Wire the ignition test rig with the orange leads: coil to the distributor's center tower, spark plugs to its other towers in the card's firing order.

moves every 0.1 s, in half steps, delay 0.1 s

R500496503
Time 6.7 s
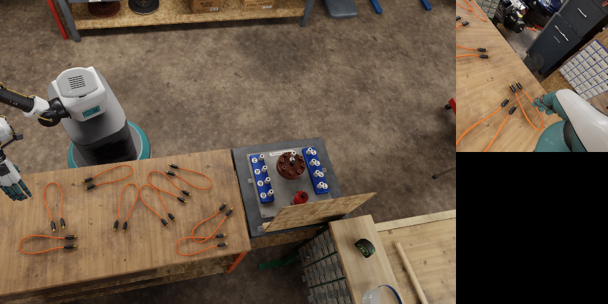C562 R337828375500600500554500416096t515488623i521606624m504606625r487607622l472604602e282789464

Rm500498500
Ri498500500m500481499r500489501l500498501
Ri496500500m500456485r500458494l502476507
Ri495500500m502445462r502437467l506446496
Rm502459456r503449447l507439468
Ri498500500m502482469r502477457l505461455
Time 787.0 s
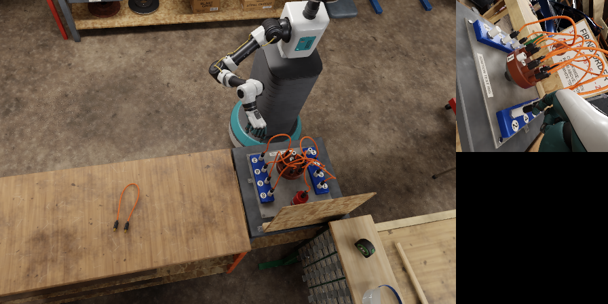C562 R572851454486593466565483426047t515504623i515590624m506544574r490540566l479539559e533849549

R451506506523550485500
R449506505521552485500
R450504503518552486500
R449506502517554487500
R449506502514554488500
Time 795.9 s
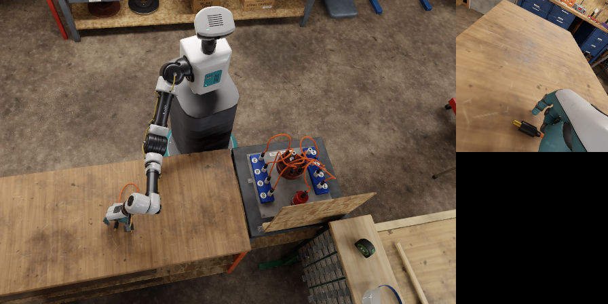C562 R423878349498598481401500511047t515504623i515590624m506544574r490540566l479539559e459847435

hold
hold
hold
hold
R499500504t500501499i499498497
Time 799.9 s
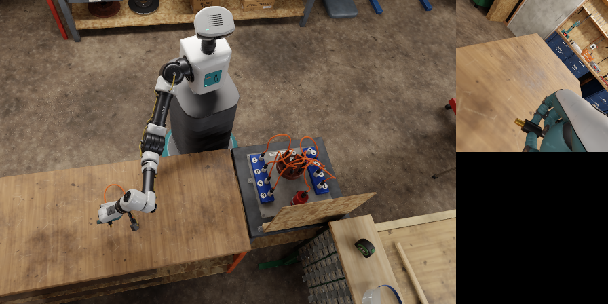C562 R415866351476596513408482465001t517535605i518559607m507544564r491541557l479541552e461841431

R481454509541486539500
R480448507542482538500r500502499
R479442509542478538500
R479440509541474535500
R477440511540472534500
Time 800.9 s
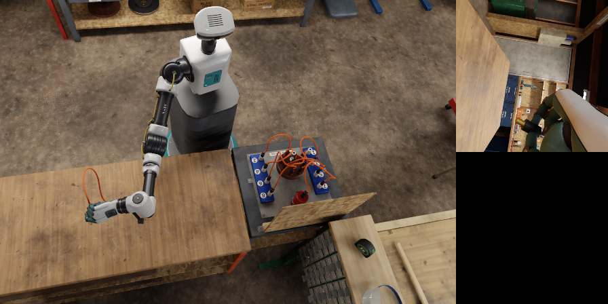C562 R402837355419541542447478418002t517535605i518559608m507545563r490543556l478541551e459841431

R493404510541468518500
R506402512531466515500t504526481i508468473
R534398515517462510500
R556396518506458505500
R571398525502454501500
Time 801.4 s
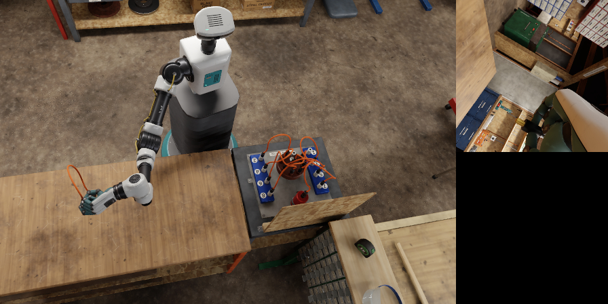C562 R403810356403516520480499402002t517535605i518559608m507545563r490543556l478541551e452843435

R573402529502452501500
R575404533500450500500
R577406534500450500500
R578408535500450500500
R582410537500448500500
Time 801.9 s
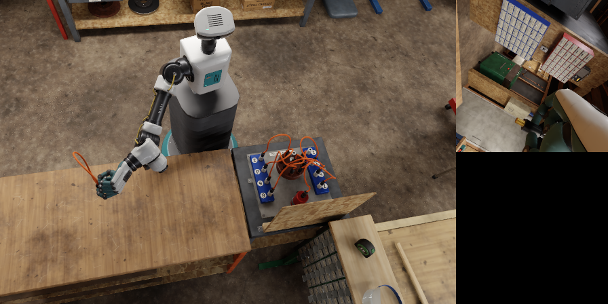C562 R420788361403515481519500402002t517535605i518559608m507545563r490543556l478541551e451842435

R581416539500446500500
R581420542500446500500
R581424545501446498500
R579430545501448498500
R552454531500466500500
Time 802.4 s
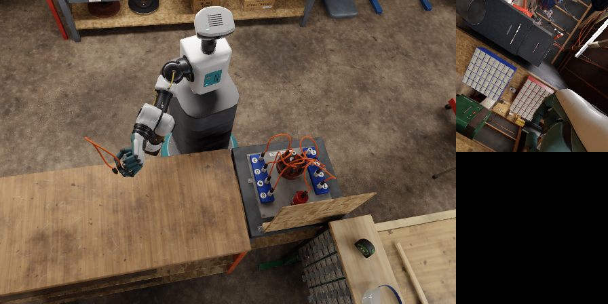C562 R444766370426515435566500425002t517535605i518559608m507545563r490543556l478541551e457830428

R521480513500486500500
hold
hold
hold
hold
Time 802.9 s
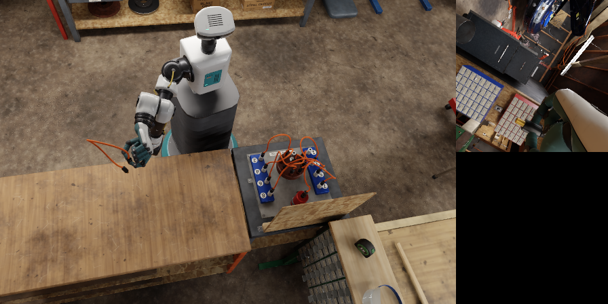C562 R449762372433515427573500432002t517535605i518559608m507545563r490543556l478541551e456828427

hold
R505496504t504526482i508468472
hold
hold
hold
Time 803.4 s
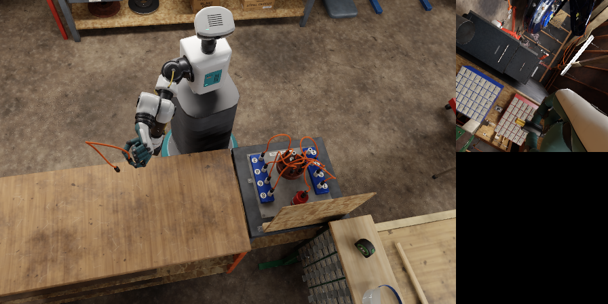C562 R449762372433515427573500432002t517535605i518559608m507545563r490543556l478541551e457828427

hold
R537472524500478500500
R571448545500454500500
R589438558498442499500
R591444559500440500500
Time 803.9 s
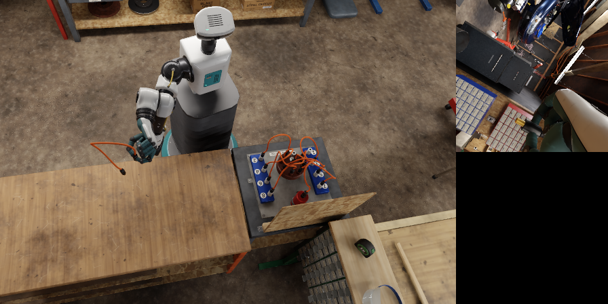C562 R456758375445515418583500444002t517535605i518559607m507545563r490543556l478541551e458824426

R592450560500440500500
R592456560501440498500
R596462562501440498500
R596466562500440500500
R596472565500440500500
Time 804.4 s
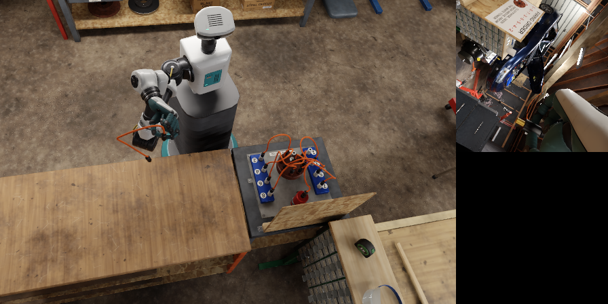C562 R481747389492516402600500492002t517535605i518559607m507545563r490543556l478541551e454812425

R597478568500440500500
R597482568500440500500
R597488568500440500500
R595494570500442500500
R592500567501446498500
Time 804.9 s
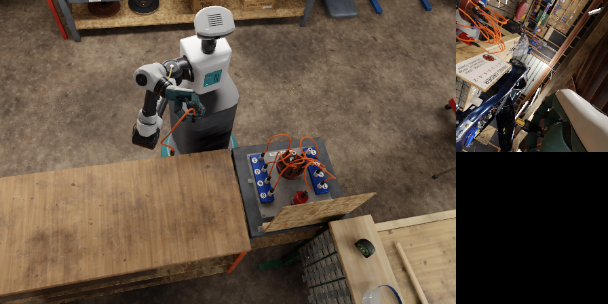C562 R509743407546516412589501546002t517535605i518559607m507545563r490543556l478541551e457808424

R578506559501454498500
R563508549500464500500
R536504532498478499500t504526483i508468471
hold
hold
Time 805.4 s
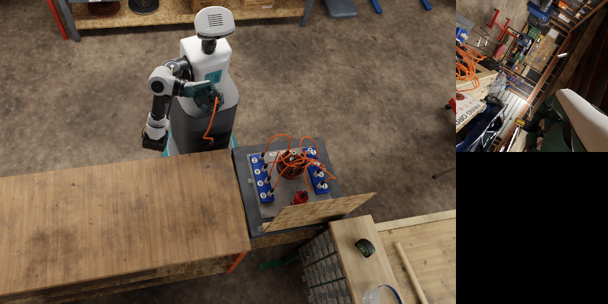C562 R525744419570515430571500571002t517535605i518559607m507545563r490543556l478541551e464810423

hold
hold
hold
hold
hold
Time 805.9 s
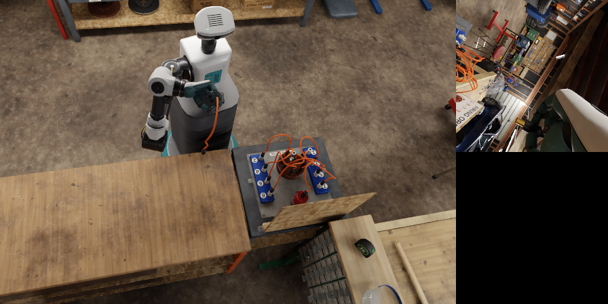C562 R525745419570515431570500571002t517535605i518559607m507545563r490543556l478541551e463810423

hold
hold
hold
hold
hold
